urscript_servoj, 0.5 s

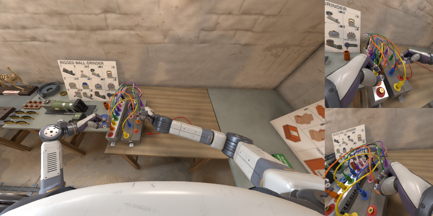R joints 39 18 -75 102 3 -46 109, 492 148 103, 5 77 -64, 100 -3 3, 0, tips 17 37 124, 17 54 126, 6 44 65, -9 41 57, -21 41 52. L joints -9 21 30 108 81 -80 -1, 426 304 123, 0 -79 -61, -100 4 -6, 0, tips 18 -38 125, 16 -56 127, 6 -43 64, -10 -41 57, -21 -41 51. Torso joints 810. Base. Head 0 52. Camera 122 -2 655, 62 0 -78, 0 -100 0
servoj([0.6846, 0.3130, -1.3030, 1.7717, 0.0504, -0.8024, 1.8961]) # right
rq_move(255) # right
set_thumb([0.017, 0.037, 0.124]) # right
set_index([0.017, 0.054, 0.126]) # right
set_middle([0.006, 0.044, 0.065]) # right
set_ring([-0.009, 0.041, 0.057]) # right
set_little([-0.021, 0.041, 0.052]) # right
servoj([-0.1585, 0.3694, 0.5178, 1.8795, 1.4151, -1.3940, -0.0097]) # left
rq_move(255) # left
set_thumb([0.018, -0.038, 0.125]) # left
set_index([0.016, -0.056, 0.127]) # left
set_middle([0.006, -0.043, 0.064]) # left
set_ring([-0.010, -0.041, 0.057]) # left
set_little([-0.021, -0.041, 0.051]) # left
set_torso([0.810])
set_base([0.000, 0.000, 0.0000])
set_head([0.0001, 0.9006])

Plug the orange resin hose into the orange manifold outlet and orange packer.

servoj([0.6752, 0.3028, -1.3099, 1.7355, 0.0465, -0.7890, 1.8924]) # right
rq_move(254) # right
set_thumb([0.016, 0.048, 0.121]) # right
set_index([0.018, 0.043, 0.121]) # right
set_middle([0.006, 0.045, 0.063]) # right
set_ring([-0.010, 0.043, 0.056]) # right
servoj([-0.1631, 0.3634, 0.5095, 1.8604, 1.4052, -1.3903, -0.0275]) # left
set_thumb([0.016, -0.051, 0.120]) # left
set_index([0.019, -0.041, 0.122]) # left
set_middle([0.006, -0.044, 0.063]) # left
set_ring([-0.010, -0.044, 0.056]) # left
set_torso([0.809])
set_base([0.000, 0.000, -0.0001])
set_head([-0.0021, 0.9005])
